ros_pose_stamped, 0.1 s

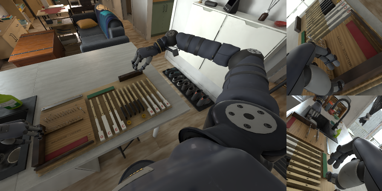R 519 -280 1133, 12 42 -90, 24 87 43, 13, tips 15 33 125, 24 61 125, 7 61 125, -10 41 66, -22 39 60. L 501 292 1004, 1 -5 -100, 5 100 -5, 29, tips 15 -25 125, 24 -69 125, 6 -69 126, -10 -41 65, -22 -39 59. Base. Camera 113 -41 1500, 51 -34 -79, -55 -83 0
right_pose: {position: {x: 0.5192, y: -0.2802, z: 1.1326}, orientation: {x: 0.132, y: 0.966, z: 0.219, w: 0.030}}
right_gripper: {position: 0.0128}
right_thumb: {thumb_x: 0.0153, thumb_y: 0.0331, thumb_z: 0.1246}
right_index: {index_x: 0.0241, index_y: 0.0610, index_z: 0.1251}
right_middle: {middle_x: 0.0067, middle_y: 0.0608, middle_z: 0.1254}
right_ring: {ring_x: -0.0100, ring_y: 0.0406, ring_z: 0.0655}
right_little: {little_x: -0.0216, little_y: 0.0391, little_z: 0.0596}
left_pose: {position: {x: 0.5012, y: 0.2922, z: 1.0041}, orientation: {x: 0.024, y: 0.999, z: -0.024, w: 0.005}}
left_gripper: {position: 0.0293}
left_thumb: {thumb_x: 0.0151, thumb_y: -0.0248, thumb_z: 0.1246}
left_index: {index_x: 0.0240, index_y: -0.0687, index_z: 0.1252}
left_middle: {middle_x: 0.0063, middle_y: -0.0694, middle_z: 0.1256}
left_ring: {ring_x: -0.0102, ring_y: -0.0412, ring_z: 0.0647}
left_little: {little_x: -0.0217, little_y: -0.0393, little_z: 0.0592}
base: {forward: 0.0000, left: 0.0000, turn_left: 0.000}

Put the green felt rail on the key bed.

right_pose: {position: {x: 0.5194, y: -0.2807, z: 1.1324}, orientation: {x: 0.132, y: 0.966, z: 0.219, w: 0.030}}
right_thumb: {thumb_x: 0.0155, thumb_y: 0.0337, thumb_z: 0.1246}
right_index: {index_x: 0.0242, index_y: 0.0603, index_z: 0.1250}
right_middle: {middle_x: 0.0068, middle_y: 0.0600, middle_z: 0.1253}
right_ring: {ring_x: -0.0100, ring_y: 0.0406, ring_z: 0.0653}
right_little: {little_x: -0.0206, little_y: 0.0387, little_z: 0.0593}
left_pose: {position: {x: 0.5192, y: 0.2557, z: 1.0140}, orientation: {x: -0.058, y: 0.998, z: -0.024, w: 0.007}}
left_gripper: {position: 0.0316}
left_thumb: {thumb_x: 0.0151, thumb_y: -0.0233, thumb_z: 0.1245}
left_index: {index_x: 0.0240, index_y: -0.0702, index_z: 0.1252}
left_middle: {middle_x: 0.0063, middle_y: -0.0704, middle_z: 0.1256}
left_ring: {ring_x: -0.0102, ring_y: -0.0407, ring_z: 0.0649}
left_little: {little_x: -0.0215, little_y: -0.0394, little_z: 0.0594}
